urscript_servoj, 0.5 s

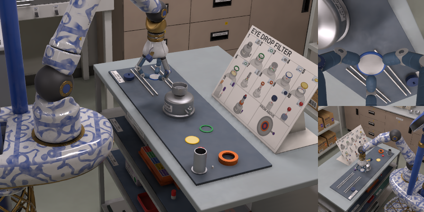R joints -40 27 0 103 0 49 -86, 409 295 100, 0 1 -100, -59 81 1, 40, tips 0 -28 133, 24 14 132, -24 15 133. Torso joints 488. Base. Camera 103 -1398 949, 16 86 -49, 98 -17 2
servoj([-0.6961, 0.4674, 0.0024, 1.8052, 0.0059, 0.8617, -1.5038])
rq_move(184)
set_thumb([0.000, -0.028, 0.133])
set_index([0.024, 0.014, 0.132])
set_middle([-0.024, 0.015, 0.133])
set_torso([0.488])
set_base([0.000, 0.000, 0.0000])

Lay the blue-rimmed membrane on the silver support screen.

servoj([-0.5033, 0.4223, -0.0238, 1.7388, 0.0065, 0.9785, -1.7201])
rq_move(210)
set_thumb([0.000, -0.022, 0.130])
set_index([0.017, 0.009, 0.128])
set_middle([-0.017, 0.010, 0.129])
set_base([0.000, 0.000, 0.0001])
